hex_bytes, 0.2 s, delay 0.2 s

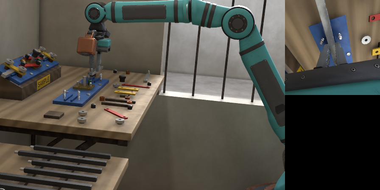R -169 381 1906, 0 100 0, 98 0 -20, 16. Camera 447, 2 24 97, 100 -7 0

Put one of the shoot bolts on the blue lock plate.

801805801800800800FF1
